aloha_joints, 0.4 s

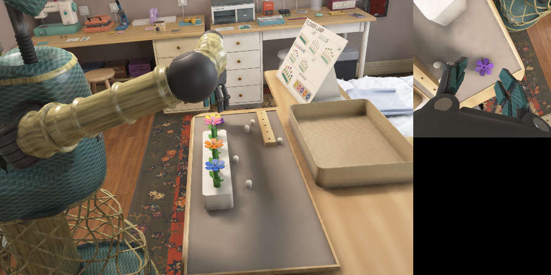R joints 110 13 82 105 108 83 -131, 599 170 97, 0 -1 -100, -64 77 -1, 68. Torso joints 506. Base. Camera 616 -1110 673, -4 87 -49, 100 0 -9
[1.913, 0.228, 1.434, 1.826, 1.885, 1.450, -2.278, 0.60, 0.506, 0.000, 0.000, 0.000]

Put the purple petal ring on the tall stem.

[1.875, 0.211, 1.404, 1.832, 1.833, 1.403, -2.277, 0.60, 0.506, 0.000, 0.000, 0.000]
